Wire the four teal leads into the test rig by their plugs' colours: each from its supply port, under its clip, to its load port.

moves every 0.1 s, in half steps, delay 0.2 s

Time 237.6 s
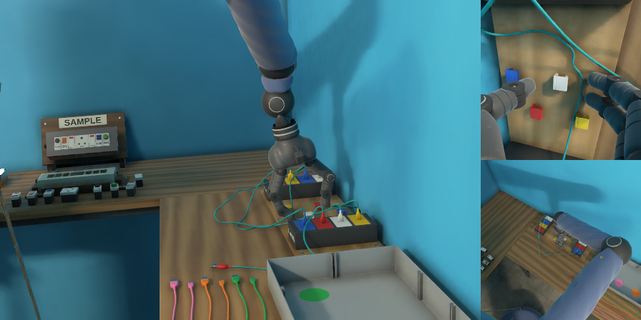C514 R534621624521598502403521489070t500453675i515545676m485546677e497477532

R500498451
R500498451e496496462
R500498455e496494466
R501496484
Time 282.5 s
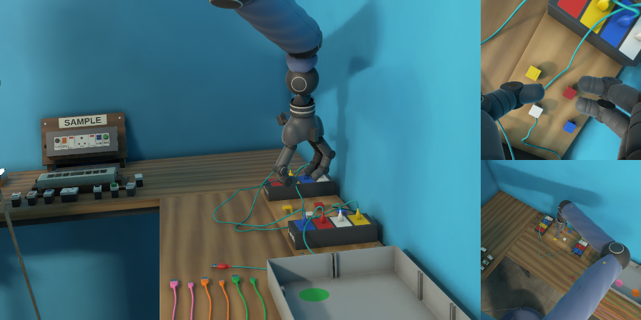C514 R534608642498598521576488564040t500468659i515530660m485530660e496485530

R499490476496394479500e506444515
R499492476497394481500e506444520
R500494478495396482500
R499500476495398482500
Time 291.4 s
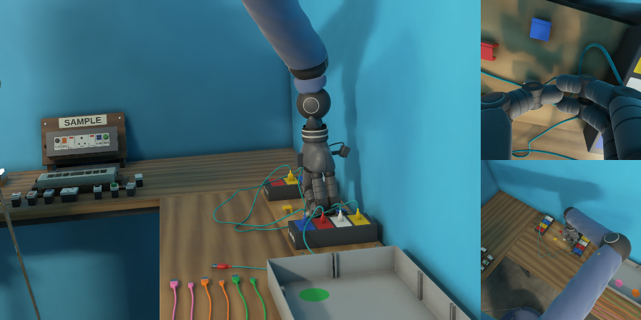C514 R540622615501600500524499403000t500491660i515503661m485505661e498473535

R498498501500556500500
R496498500500554500500
R496496502501552497500
R496496502499540498500
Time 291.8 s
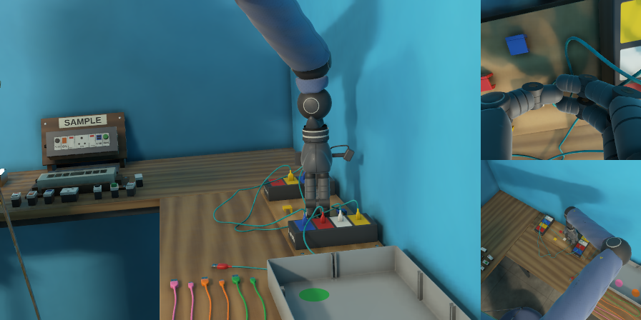C514 R540623615500600500482500402000t500491660i515503661m485505661e497478533

R496498502500526500500
hold
hold
hold
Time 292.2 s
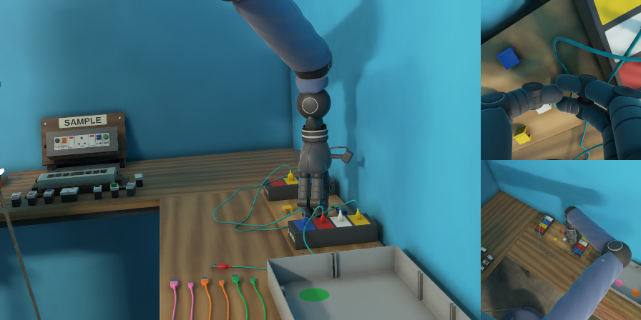C514 R540622615500600500457500410000t500491660i515503661m485505661e496482530

R498498501500488500500
R500498500500474500500
R500496500499456498500
R500496500500442500500
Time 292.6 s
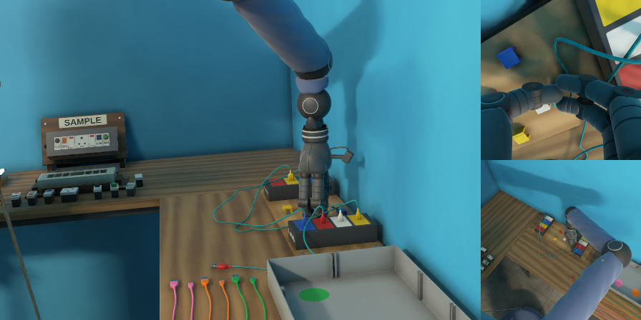C514 R540623615500600500460500408000t500491660i515503661m485505661e496482530

R500498500498434501500
R502498499498434501500
R503496501500436500500
R500496500500442500500
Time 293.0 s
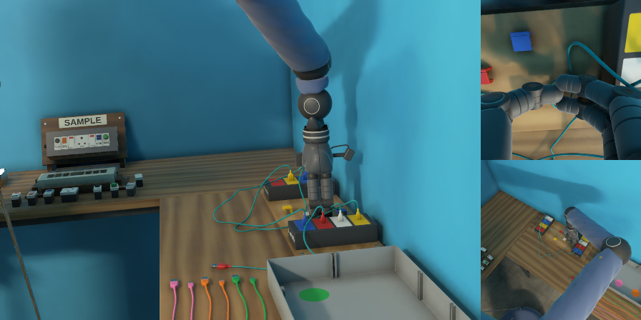C514 R540623615500600499505499400000t500491660i515503661m485505661e497477533

R499496498500456500500
R500496500500472500500
R497498499500486500500
hold
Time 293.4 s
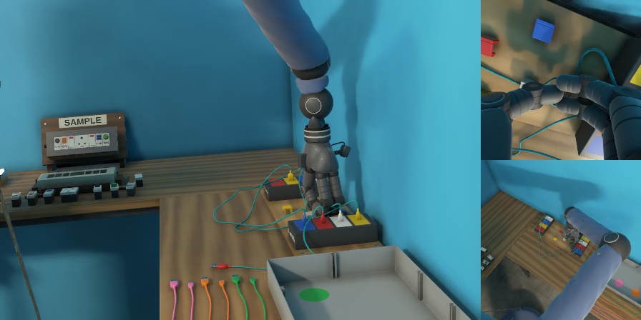C514 R541623614500600500541500409000t500491660i515503661m485505661e498473536

R498498501
hold
Rt500504497
Rt500499498i500503499m500501499
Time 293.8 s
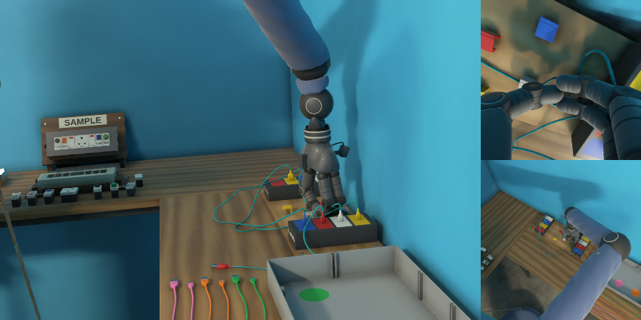C514 R541623614500600500545500411000t500491660i515503661m485505661e498472536

Rt500491499i500513500m500511500
Rt500485501i500518500m500518500
Rt500486501i500517500m500517500
Rt500491500
hold
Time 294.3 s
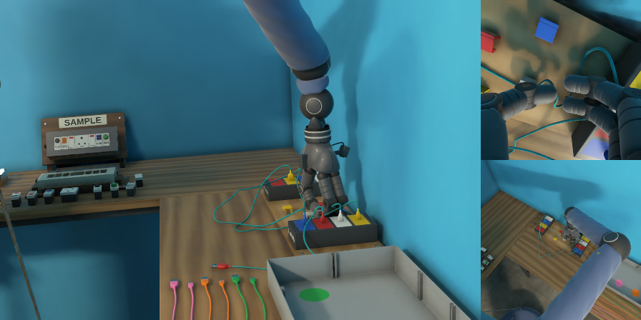C514 R541623614500600500545500410013t500481659i515516660m485516660e498472536

Rm500505501
Rm500505501
Rm500505501
Rm500506501
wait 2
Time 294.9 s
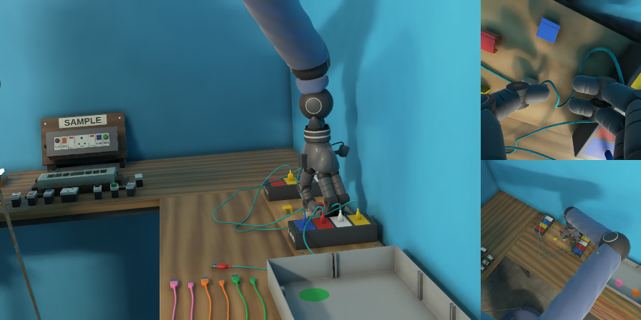C514 R541623615500600500545499410026t500474659i515523660m485522659e498472536

Rm500506502
Rm500506502
hold
R498496496m500507502
R498488496
R498478496
R495464496m500506502
R492452493e501466488
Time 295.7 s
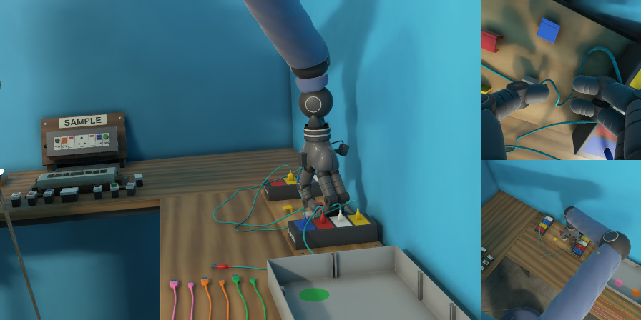C514 R541621614500600499545499410027t500474659i515523660m485524660e498471536

R484440486m500497500e501460475
R477440478m500495499
R483460484
hold
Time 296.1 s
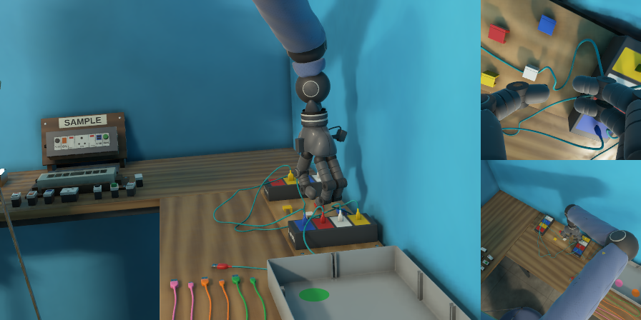C514 R539613612501600500545499410029t500474659i515523660m485528661e498464532

hold
hold
hold
R497496499
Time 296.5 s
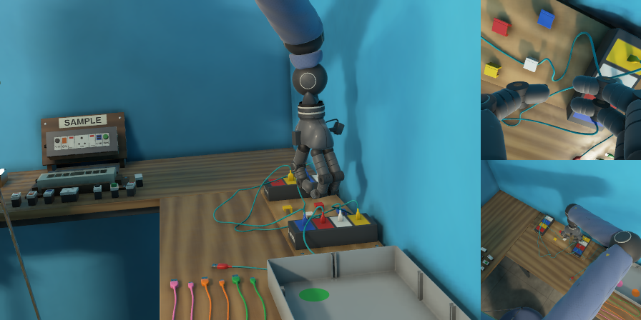C514 R538608610500600500545500410027t500474659i515523660m485524661e497461528

R496494497
hold
hold
R498498501
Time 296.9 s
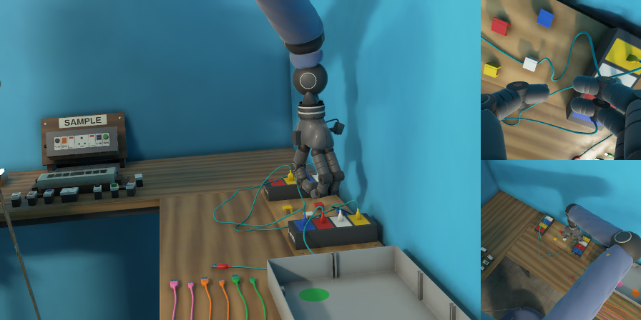C514 R538608610500600500545500410027t500474659i515523660m485524661e497461528

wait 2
R487480505500492500500t500497500i500503500m500503500
R472464512500482500500
R441466526500470500500t500498500
R409482538500460500500
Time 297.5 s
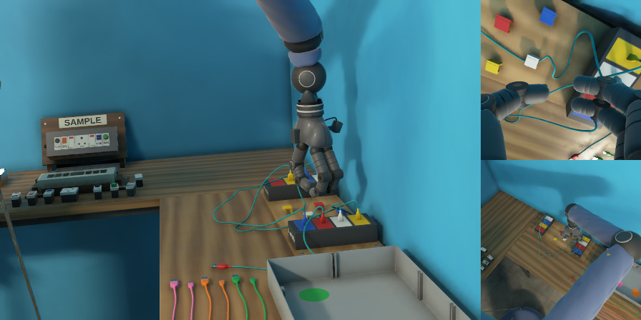C514 R536606610500600500548500412029t500473659i515525660m485525661e497460527

R392494544498456501500
R390498543498456501500
R390500545498456501500e501488542
R391502542501456502500e500490545
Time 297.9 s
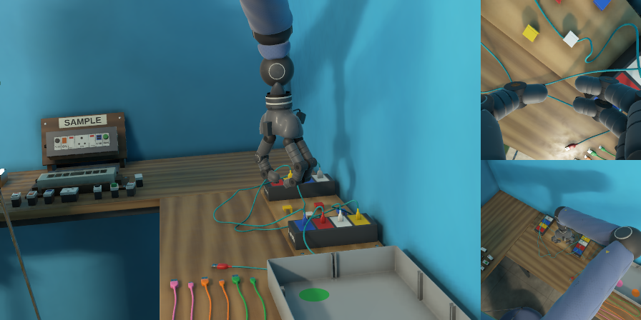C514 R518603618501600500571499430032t500472659i515526660m485527661e497454530

R392512544501454502500e500500549
R395522540499456503500e501514554
R401536539498458501500
R413544536500460500500
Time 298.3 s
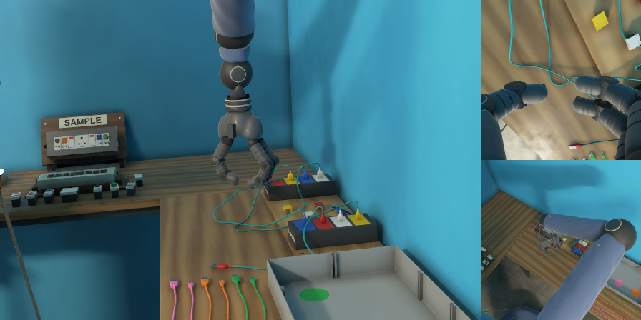C514 R495605626501600500590499457032t500472659i515526660m485527661e497451539

R437540526501470502500
R463526515501482502500
R480512506500490500500
R492502502
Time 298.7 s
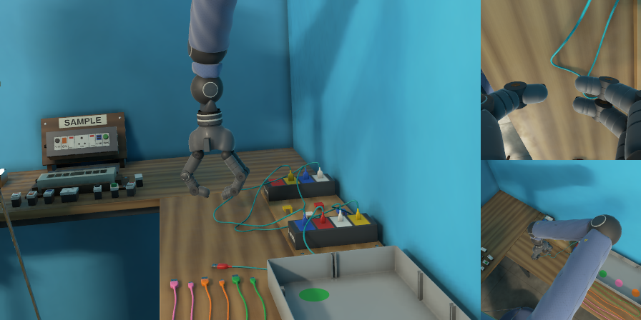C514 R479613633500600499598499481032t500472659i515526660m485527661e497457551

hold
hold
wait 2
R500500504
hold
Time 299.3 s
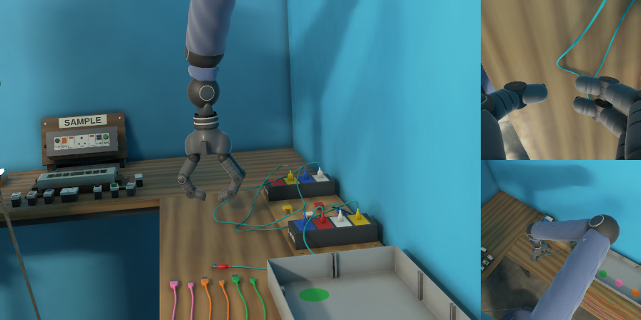C514 R478614633501600499599499484032t500472659i515526660m485527661e497458553

R497498504
hold
hold
R500508509513500498500
R503516519525500496500
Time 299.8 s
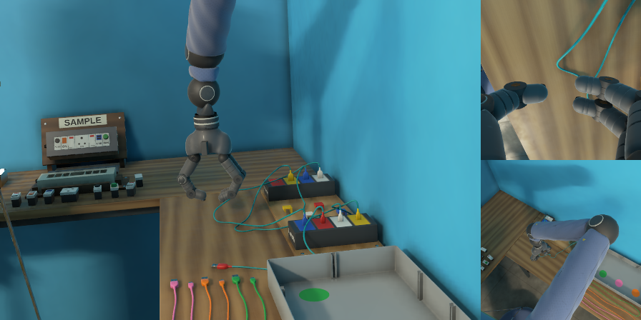C514 R478615634501600499599499484032t500472659i515526660m485527661e497458553

R505522518531500495500
R504522521533500494500
R505520522535500493500
R505522522533500494500
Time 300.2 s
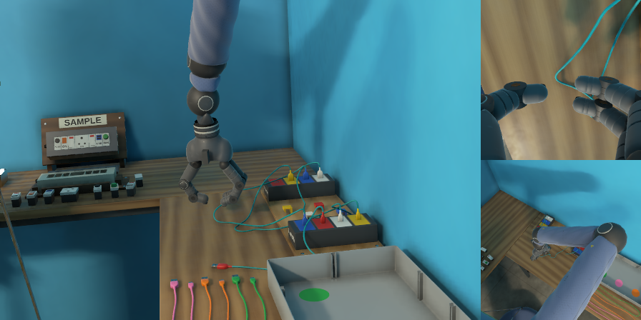C514 R479618637503599516599500484032t500472659i515526660m485527661e498463543

R505526518529500494500
R502532513522500495500e493544456
R499532507513500498500e496526488
R498528505e499514507
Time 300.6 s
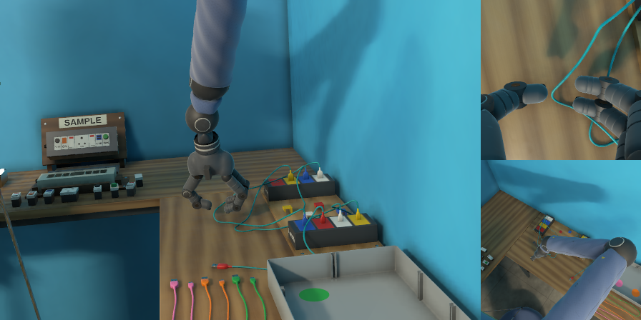C514 R481624642507593536599499483032t500472659i515526660m485527661e497473529

R497518504e500508509
R497506499502500499500t500506500i500496500m500495500
R494502496i500495500m500496501
R493502495t500506500i500495500m500496501
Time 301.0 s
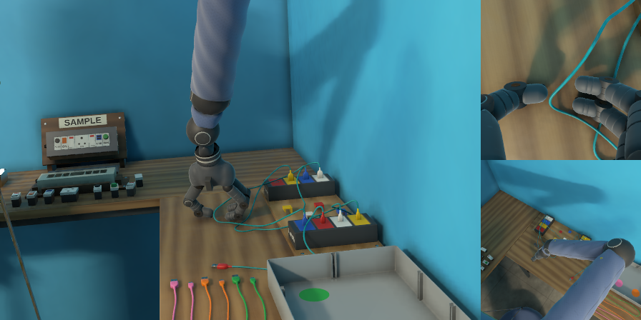C514 R481628643507592539599499484032t500472659i515526660m485526659e497476529

R493502495i500495500m500496501
R494502496t500502500i500495500m500496501
R492502497t500502500i500495500m500496501
R491500496t500503500i500495500m500496501
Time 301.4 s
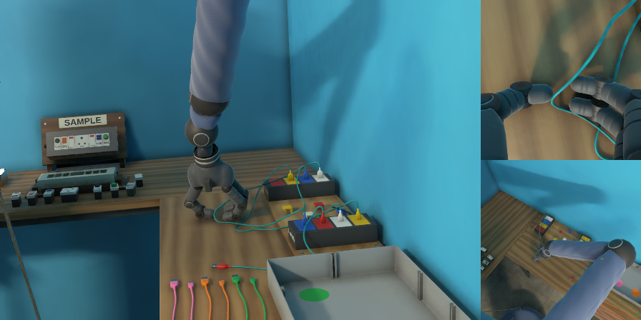C514 R480629642507591540599499484020t500479659i515520660m485521659e497476528

R491500496t500504500i500495500m500496501
R493500495t500504500i500495500m500496501
R493500495t500504500i500495500m500496501e499500498
R493500495t500504499i500495500m500496501e499500498
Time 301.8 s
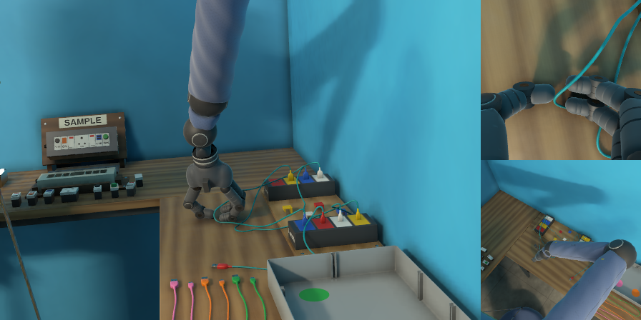C514 R480629641507591540599499484011t500482659i515514660m485517659e497476528

R494500496t500504499i500495500m500496501e499502498
R494502496t500504500i500495500m500496501e500502496
Rt500504500i500495500m500496501
Rt500504500i500495500m500496501
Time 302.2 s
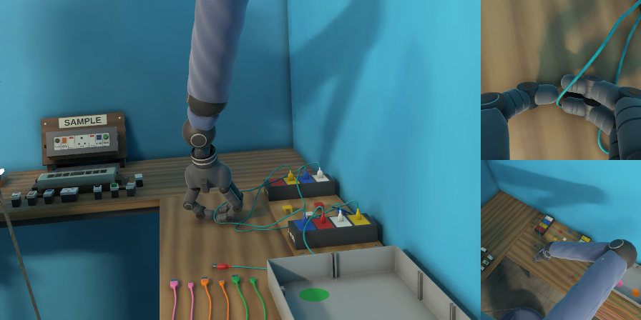C514 R479629640507591540599499484002t500486658i515509660m485512659e497475527

Rt500504500i500496500m500496501
Rt500504500m500496501
Rt500504500m500496501
R494502501t500505499m500495500
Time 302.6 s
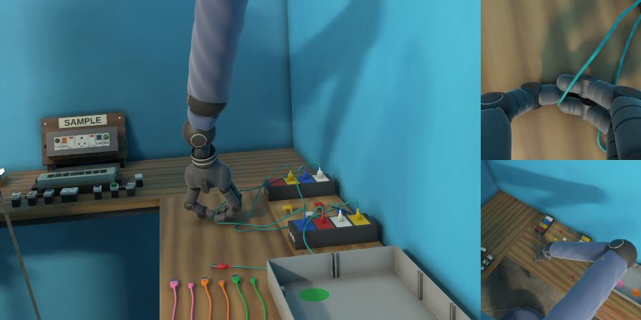C514 R479628640507591540599499484000t500490659i515504661m485509660e497475527

R494500501t500501499i500498499m500499500
R494496501t500503497i500496498m500498499
R498486501m500497499
R504466500t500503498m500498499
R511454499t500502499i500499499
